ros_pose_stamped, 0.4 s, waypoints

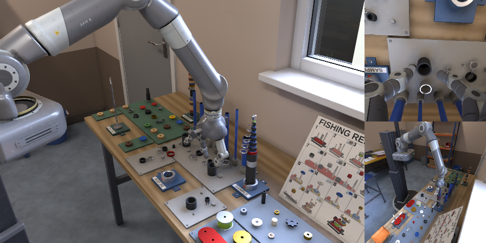R 584 -267 74, 1 4 -100, 33 94 4, 45, tips 0 -36 176, 30 125 156, 0 33 178, -30 125 156. Base. Camera -266 -850 763, 68 57 -46, 63 -78 -4
pose: {position: {x: 0.5836, y: -0.2673, z: 0.0738}, orientation: {x: 0.170, y: 0.985, z: 0.019, w: 0.001}}
gripper: {position: 0.0449}
thumb: {thumb_x: 0.0000, thumb_y: -0.0356, thumb_z: 0.1755}
index: {index_x: 0.0303, index_y: 0.1251, index_z: 0.1565}
middle: {middle_x: 0.0000, middle_y: 0.0326, middle_z: 0.1782}
ring: {ring_x: -0.0303, ring_y: 0.1251, ring_z: 0.1565}
base: {forward: 0.0000, left: 0.0000, turn_left: 0.000}

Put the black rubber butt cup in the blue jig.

pose: {position: {x: 0.5844, y: -0.2671, z: 0.0526}, orientation: {x: 0.165, y: 0.986, z: 0.021, w: 0.006}}
gripper: {position: 0.0451}
thumb: {thumb_x: 0.0000, thumb_y: -0.0360, thumb_z: 0.1753}
index: {index_x: 0.0303, index_y: 0.1253, index_z: 0.1569}
middle: {middle_x: 0.0000, middle_y: 0.0331, middle_z: 0.1782}
ring: {ring_x: -0.0303, ring_y: 0.1253, ring_z: 0.1569}
